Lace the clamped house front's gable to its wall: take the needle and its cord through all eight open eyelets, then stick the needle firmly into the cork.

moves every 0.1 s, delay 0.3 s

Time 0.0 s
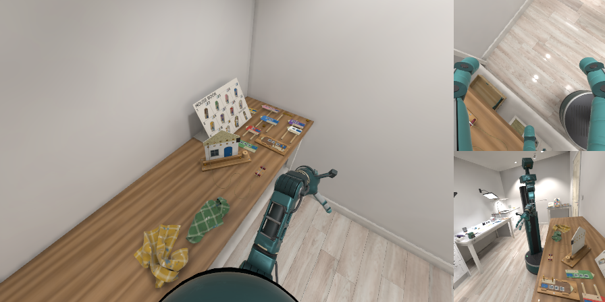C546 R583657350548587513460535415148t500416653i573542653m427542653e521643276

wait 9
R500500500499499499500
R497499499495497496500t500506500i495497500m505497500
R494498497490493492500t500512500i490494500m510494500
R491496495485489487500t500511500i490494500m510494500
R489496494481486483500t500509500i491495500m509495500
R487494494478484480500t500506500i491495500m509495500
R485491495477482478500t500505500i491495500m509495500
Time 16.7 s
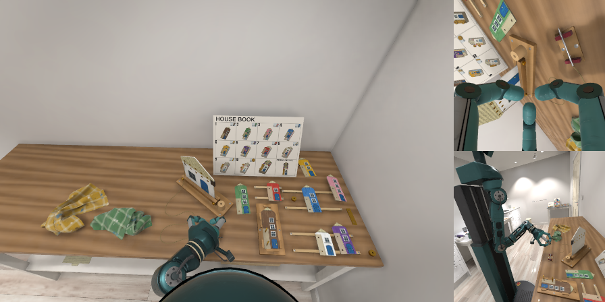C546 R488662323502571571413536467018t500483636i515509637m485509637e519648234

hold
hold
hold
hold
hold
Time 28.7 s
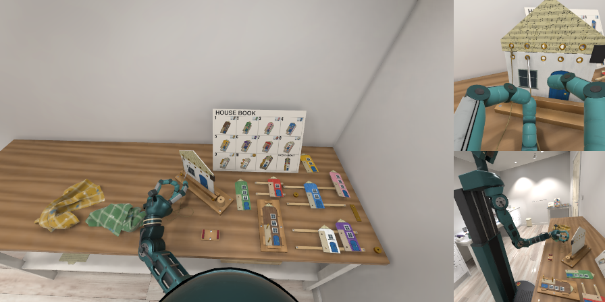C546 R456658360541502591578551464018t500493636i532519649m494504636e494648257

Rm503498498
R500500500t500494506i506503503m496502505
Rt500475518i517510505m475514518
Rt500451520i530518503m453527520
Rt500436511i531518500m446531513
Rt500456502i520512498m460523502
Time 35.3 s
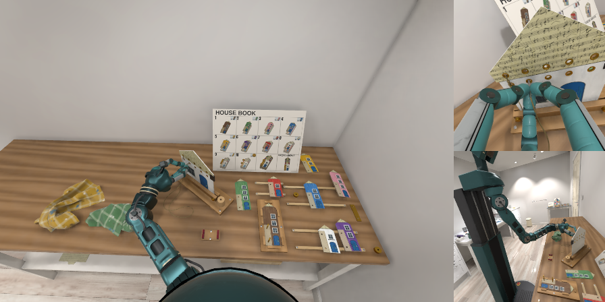C546 R460649375554534577541569441000t500492651i508505653m496502651e482642272

R503499505498507512500
R502499505497506511500
R502499503498504507500
hold
hold
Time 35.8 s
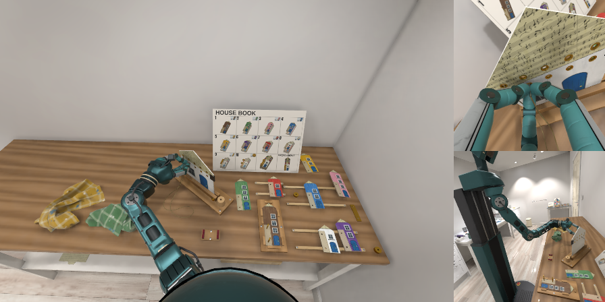C546 R462649377554552567514573433000t500492651i508505653m496502651e477638279

hold
hold
hold
hold
hold
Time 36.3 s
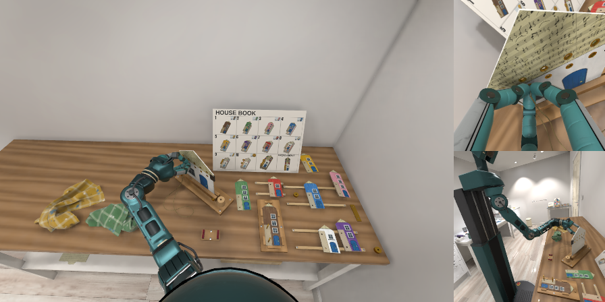C546 R462648378553555565509572431000t500492651i508505653m496502650e476637279

hold
Rt500500501i494497497m499501501
Rt500499500i499500500m499501500
Rt500498500i501501500m498501500
Rt500499499i502501500m498501500
Rt500498499i502501500m498501500
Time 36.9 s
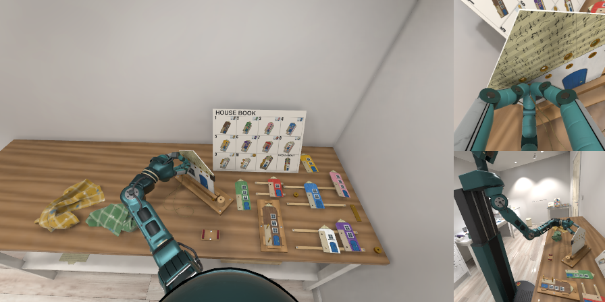C546 R462648378553554565509572432000t500490653i508505653m495503651e476637279

Rt500498499i503501500m497502500
Rt500494500i506504499m493504500
Ri505503499m493504501
Rt500496501
Rt500496502m497502502
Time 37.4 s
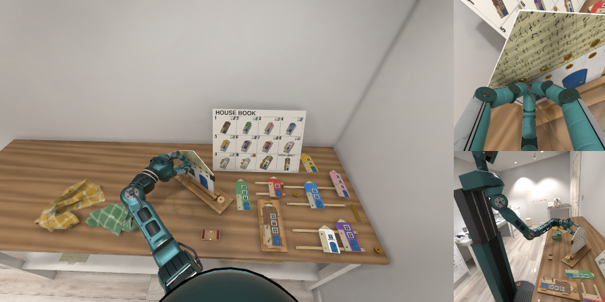C546 R462648378553554565509572432006t500488651i511506654m492504651e476637279

R498498498m498501501
R494493493t500496502
R487486491498500503500
R480478497494500509500t500500499
R477471506490501515500t500501500
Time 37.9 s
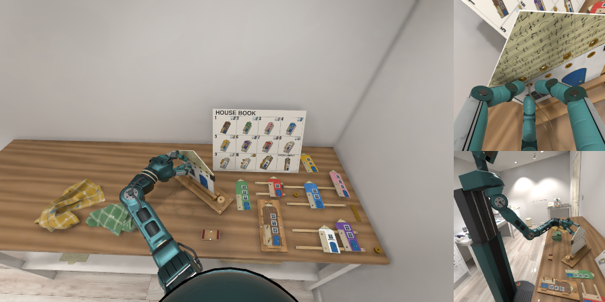C546 R461647377553554565509572432019t500482653i516509653m485508652e476638279

R480470515487500519500
R487473522486499521500
R495477524486499521500
R502480524485499521500
R507484524485498522500
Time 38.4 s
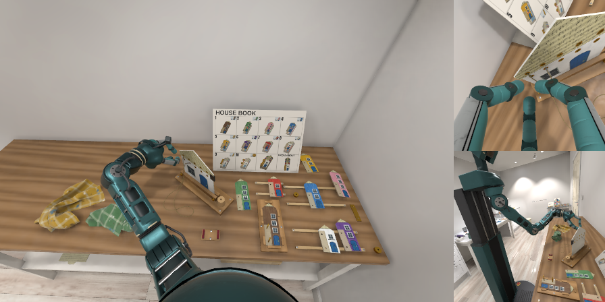C546 R451634381535578552491559419019t500482653i516509653m485509652e468627290

R511489523486498522500
R516495521486498522500
R519499519486498522500
R522503516487498522500
R523508512487499522500
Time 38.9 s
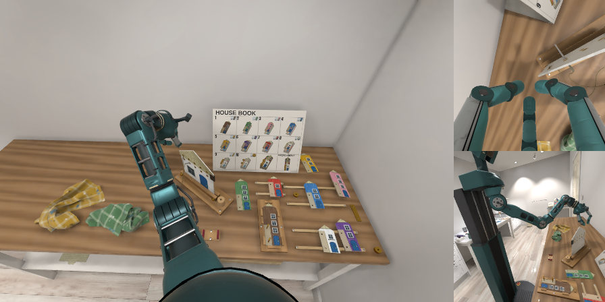C546 R454628392499596528476527407019t500483653i516509653m485509652e475613310

R524513507487499522500
R524517503487499523500
R524522498487499523500
R524526493488499522500
R522529488488500522500
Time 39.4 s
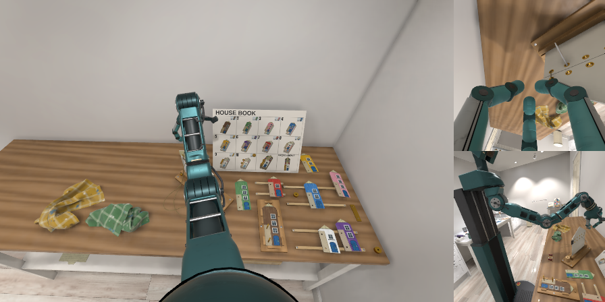C546 R464632397464593506474496404019t500483653i516509653m485509652e489607318

R518529485490500520500
R513525486492500516500
R508517489495501510500
R503508494498501505500
hold
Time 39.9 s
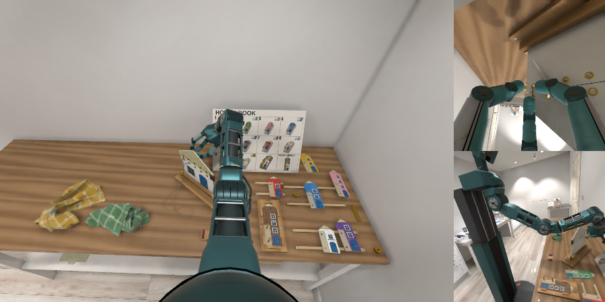C546 R474647391429569486483465408019t500483653i516509653m485509652e509612317

R500500500
hold
Rt500507500i501501500m504497500
hold
Rt500507500
Rt500504499m504497500
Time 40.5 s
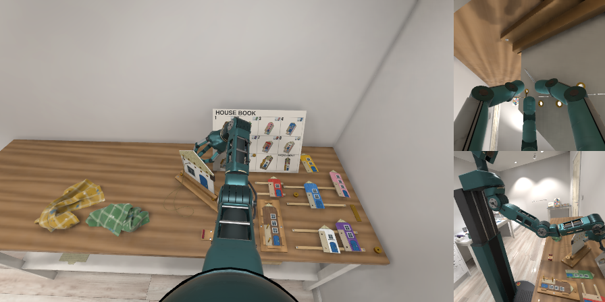C546 R475649389426566486484462409019t500483653i516509653m485509652e511613316

Rm504498500
hold
hold
hold
hold
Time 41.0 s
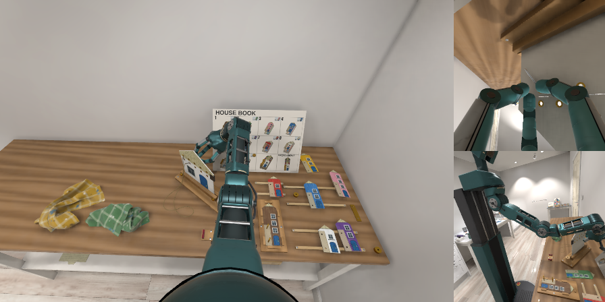C546 R475649389426566486484462409009t500491652i517510653m491505653e510613316

hold
R495504501499495499500
R490507501499491499500
R488508501500491500500
R489510499500494500500
R491509497
R494508495
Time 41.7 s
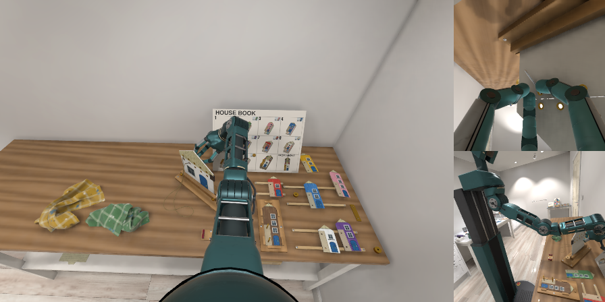C546 R473650389428566479491462408008t500491652i517510653m492505653e509608320

R497505497
hold
hold
Ri496498500
Ri495497499
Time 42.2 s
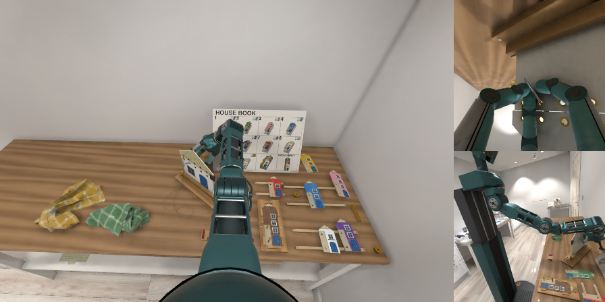C546 R469654388429566476495462408008t500491652i517510653m492505653e507609320

Ri495497499
Ri494497498
Ri494497498
Rt500501500
Ri494497498m502499499
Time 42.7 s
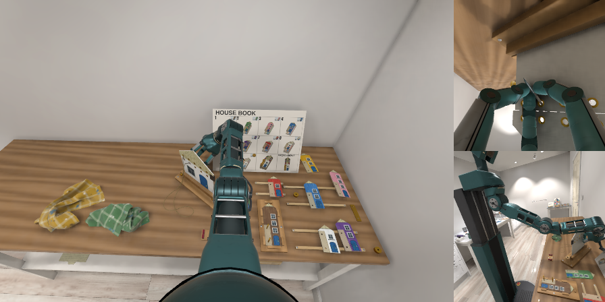C546 R469654388429566476495462408005t500491652i513507652m492505653e507609319

Rt500503500m503498499
hold
Rt500504500m504498499
Rt500503499m504497498
hold
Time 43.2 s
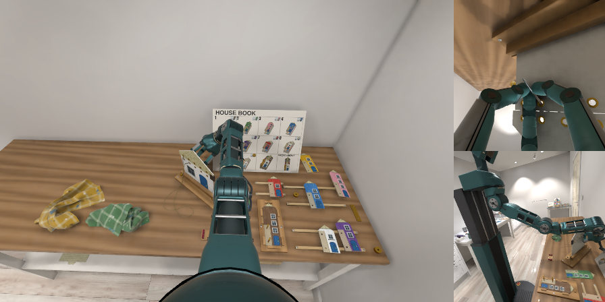C546 R469654388429566476495462408004t500492653i511506652m492504653e507609319

R500501500501500499500
R503501503504501496500
R506502507507502493500
R508502509509503491500
R509501509510504490500
R510501509510504490500
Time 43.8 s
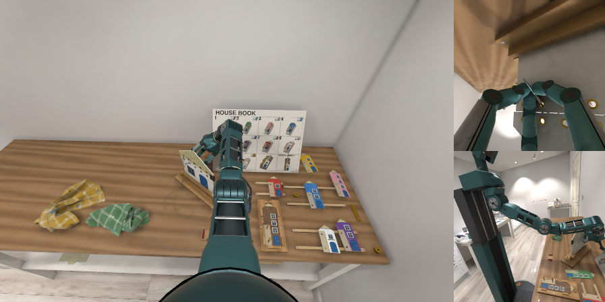C546 R471655390432571481491467406003t500492653i511506653m493504653e507611318

R510499509509504490500
R510495510510503490500
R509491510511502491500
R505487506510500493500
R501485501507500495500
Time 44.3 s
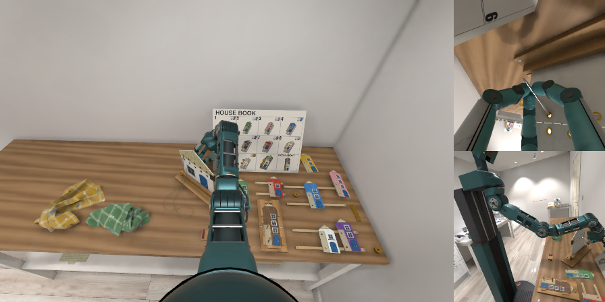C546 R476655395446584500481488403003t500492653i511506653m493504653e505617314

R499485499505500496500
R500486499504500497500
R500492499
R500497500
hold
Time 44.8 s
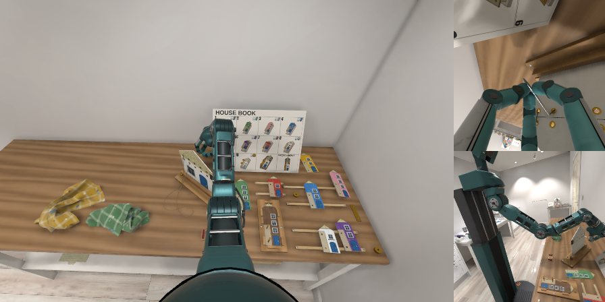C546 R478647397455588512480503402003t500492653i511506653m493504653e503620311

hold
hold
R498500498
R495499495499499500500
R494499493499499501500
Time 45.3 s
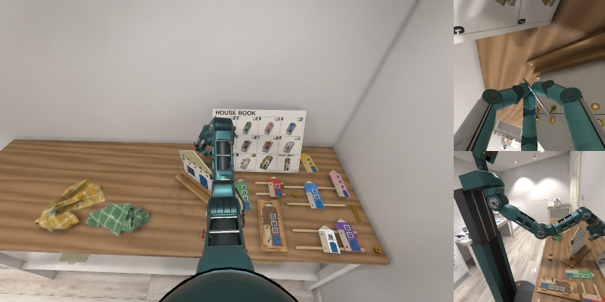C546 R478647397455588512480503402003t500492653i511506653m493504653e503620311

R494498494
R495499494
R495498494499500501500
R495500494495500504500
R495502494492499507500
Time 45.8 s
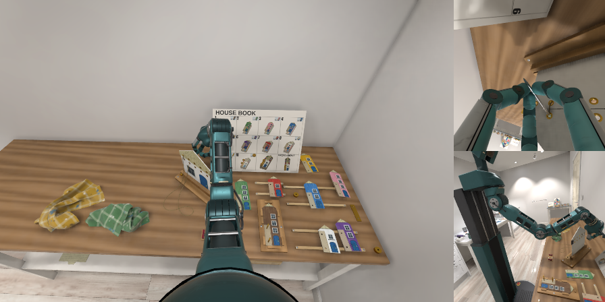C546 R475646394454588511480502402003t500492653i511506653m493504653e502622310

R496504494490500508500
R496503494489500509500
R495502494489500509500
R495501494490500509500
R496501495490500508500
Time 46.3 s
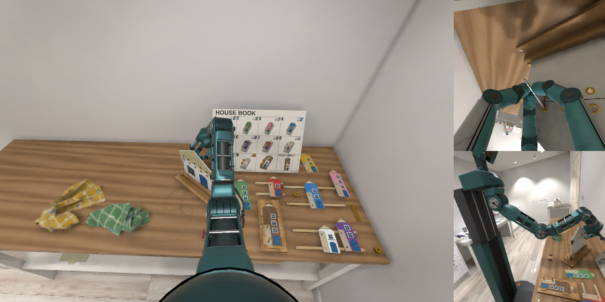C546 R472647390444583498482485403003t500492653i511506653m493504653e503619312

R496500495491500507500
R497500497495500505500
hold
hold
hold
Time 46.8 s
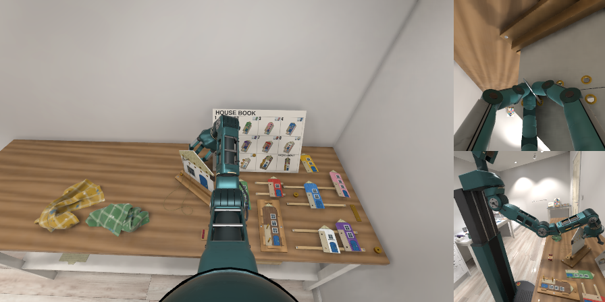C546 R469647387433573486485468407003t500492653i511506653m493504653e505615315

Rt500500499i504502500m500500499
Rt500499498
Rt500497499m499500499
Rt500500499i504502500
Rt500501500
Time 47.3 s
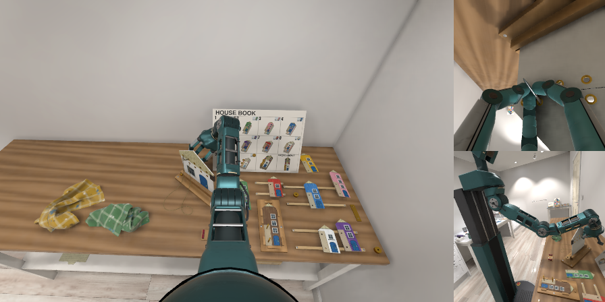C546 R469647387433573486485468407005t500491653i513508652m492504653e506615315

hold
Rm501500500
hold
hold
R506492502t500492500i498499500m493504500
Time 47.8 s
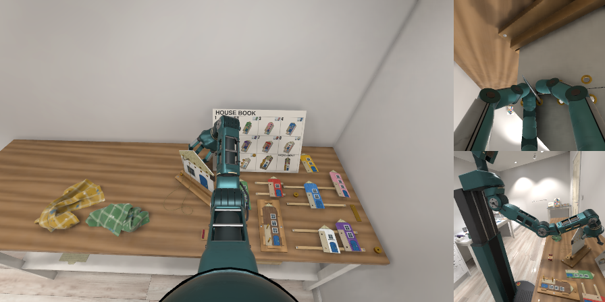C546 R469647387433573486485468407009t500491652i517510652m492505652e506615315

R511483505501500498500
R505476511505501490500
R494474516509502483500
R485473515512502478500
R481476512514502477500
R480479507515503477500
